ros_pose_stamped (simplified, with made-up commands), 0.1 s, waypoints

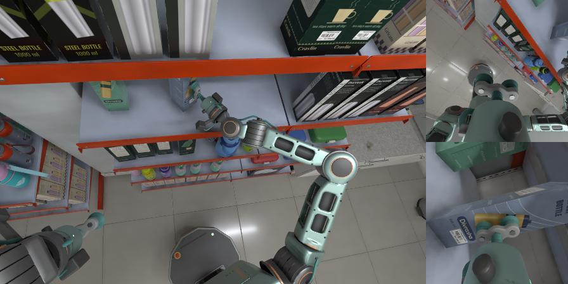R 733 -209 133, 96 26 1, -1 0 100, 0. L 445 179 283, 24 -17 -96, 12 -97 20, 40. Camera 364 7 760, 25 -27 -93, -47 -87 13
right_pose: {position: {x: 0.7331, y: -0.2085, z: 0.1330}, orientation: {x: 0.425, y: 0.560, z: 0.565, w: 0.433}}
right_gripper: {position: 0.0000}
left_pose: {position: {x: 0.4448, y: 0.1790, z: 0.2829}, orientation: {x: 0.986, y: 0.071, z: 0.112, w: 0.096}}
left_gripper: {position: 0.0400}

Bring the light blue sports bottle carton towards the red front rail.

right_pose: {position: {x: 0.7433, y: -0.2058, z: 0.1341}, orientation: {x: 0.427, y: 0.561, z: 0.562, w: 0.432}}
left_pose: {position: {x: 0.4437, y: 0.1783, z: 0.2834}, orientation: {x: 0.986, y: 0.071, z: 0.113, w: 0.096}}
